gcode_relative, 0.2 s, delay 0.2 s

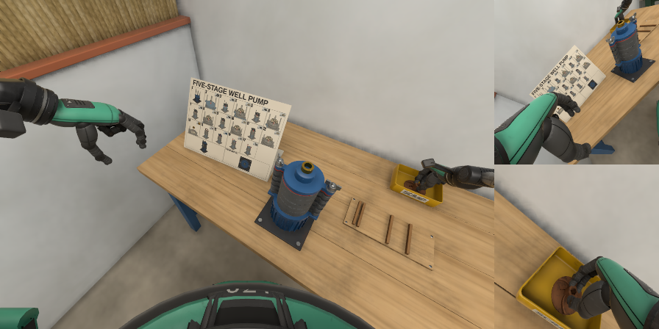R 477 -652 30, 0 0 -100, 87 -50 0, 11, tips 15 31 124, 24 59 125, 7 55 125, -10 43 56, -22 42 51. L 385 278 319, -1 0 -100, -71 70 1, 60, tips 15 -9 125, 24 -84 126, 6 -85 126, -10 -40 66, -21 -39 59. Base. Head 0 49. Camera 97 0 625, 63 0 -78, 0 -100 0

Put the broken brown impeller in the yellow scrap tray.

T1 G91 G1 X0.0 Y0.0 Z0.0 A0.0 B0.0 C0.0 S15.2
T1 M100 (thumb) -1.1 -11.5 2.4
T1 M100 (index) 1.2 6.2 1.4
T1 M100 (middle) 0.7 6.5 1.5
T2 G91 G1 X0.0 Y0.0 Z0.0 A0.0 B0.0 C0.0 S60.0
